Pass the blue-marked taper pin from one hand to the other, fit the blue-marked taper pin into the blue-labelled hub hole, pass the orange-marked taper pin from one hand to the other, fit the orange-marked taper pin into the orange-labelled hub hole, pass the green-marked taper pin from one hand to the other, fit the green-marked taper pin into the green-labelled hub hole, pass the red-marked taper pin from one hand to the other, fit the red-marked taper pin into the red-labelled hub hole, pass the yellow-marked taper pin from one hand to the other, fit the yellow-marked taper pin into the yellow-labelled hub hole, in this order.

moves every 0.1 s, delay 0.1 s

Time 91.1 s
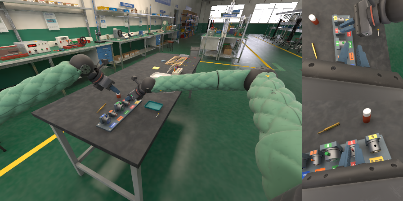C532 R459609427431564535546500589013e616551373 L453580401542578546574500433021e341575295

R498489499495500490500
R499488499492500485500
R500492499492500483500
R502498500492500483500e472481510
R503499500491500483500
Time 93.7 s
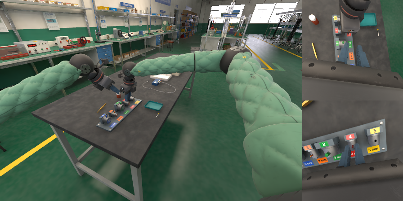C532 R460610426482598510546500589013e588533382 L453579400542578546574500433021e341575295

hold
R500498498
R500498498500500500487
hold
hold
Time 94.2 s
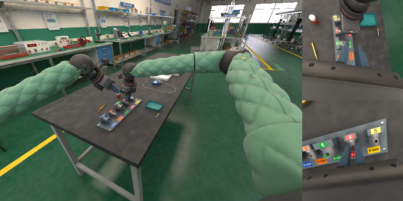C532 R460611426482598510546500589013e588533382 L453580400542578546574500433021e341575295

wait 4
R499496499
R499495499
hold
hold
R499494499500500500518
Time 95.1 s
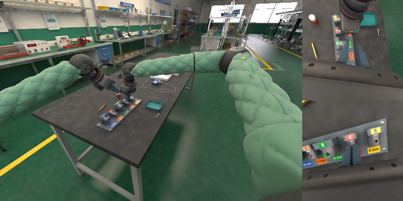C532 R460611426482598509546500589004e588533382 L453580400542578546574500433021e341575295

hold
R499494499501500501500
hold
R501498499 L504501499500499500500
R500493499499501501500 L510505499
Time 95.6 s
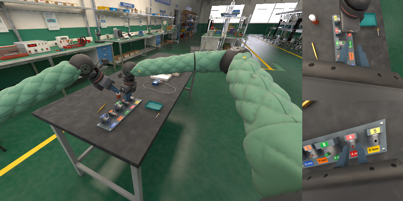C532 R460610426481598510546500589022e589533382 L453580400542578546574500433021e341575295

R503486499498503503500 L521511498500497500500
R510479498496505506500 L534518498500495500500
R519477497494507510500 L543523497500494500500
R528477498492510512500e537510489 L549526497500494500500
R534480497491511513500e542513486 L550527497500494501500
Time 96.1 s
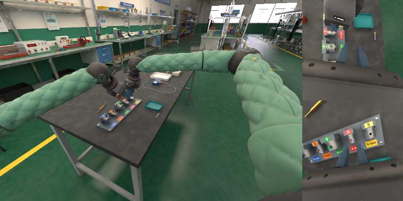C532 R466602426471596505553511584022e597534379 L469589400539578549579499439021e348579302

R534481497492510514500e542514484 L548526497500494501500
R535482497492511514500 L548527496500494500500
R534481497491511514500 L547526497500494500500
R534480498491511514500 L546526497500494500500
R535481498491511514500 L542526497500494500500e536516519
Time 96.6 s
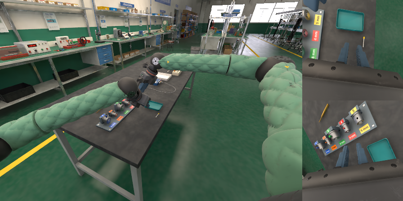C532 R484592425449586499562538568022e622539368 L494603399532579552585500447021e365586314

R535481498491511514500 L533523497500495500500e529514514
R534481498491510513500 L520519497500497500500e520513508
R527484498493508511500 L508514498500498500500e510512502
R518487499495506508500 L501510499e505509500
R509493499498503504500 L499505499
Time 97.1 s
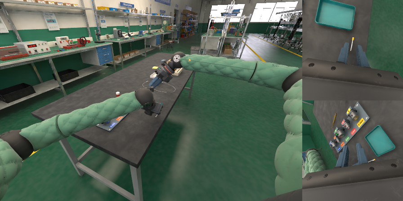C532 R499584425431573498562560551022e641546355 L506614398528579554588500453021e376592320

R503497499
hold
R500498498500500500500
L500498499
R500498498 L500499499
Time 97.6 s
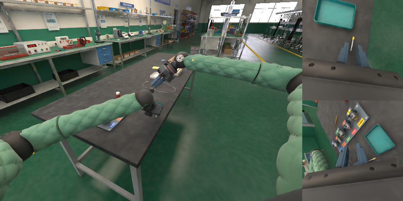C532 R502583425429570499561563548022e644547352 L506616399528579554589500453021e376593320

L501502500
L501506501
L502510503
L501510503
L501508502
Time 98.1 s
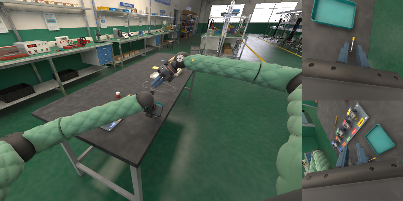C532 R502583425429570499561563548022e644547352 L507619400528579554589500454021e377595320

L501504500
hold
L500500499
R499499499
hold
L500500499500500500478
hold
